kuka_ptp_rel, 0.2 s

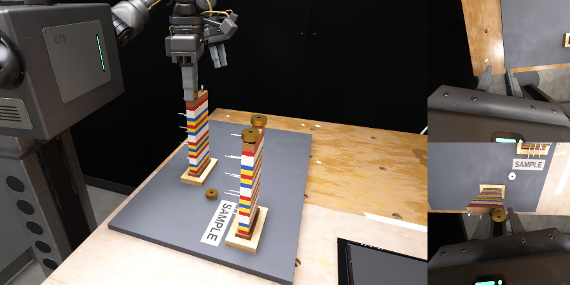R joints 137 10 -114 111 -58 38 6, 439 -71 249, 0 0 -100, 10 -99 0, 38. L joints 141 61 -119 134 -74 16 -43, 425 348 219, 27 -13 -95, -44 -90 0, 29. Torso joints 705. Base. Camera 612 -628 436, -19 86 -48, 98 21 -1

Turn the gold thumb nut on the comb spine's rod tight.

R: PTP_REL {A1 1.24, A2 -0.38, A3 -1.83, A4 0.29, A5 2.59, A6 0.39, A7 -23.53}
